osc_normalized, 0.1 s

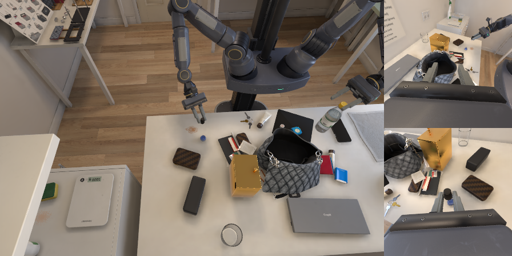R 392 -400 894, 72 34 -61, 42 -91 0, 21. L 447 157 1062, 31 -86 -42, -94 -34 1, 50. Base. Camera 962 -458 1746, -52 1 -85, 4 100 -1

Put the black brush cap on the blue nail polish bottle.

[0.012, 0.004, -0.040, 0.000, 0.000, 0.000, 1.00, 0.000, 0.000, 0.000, 0.000, 0.000, 0.000, 0.08, 0.000, 0.000, 0.000]
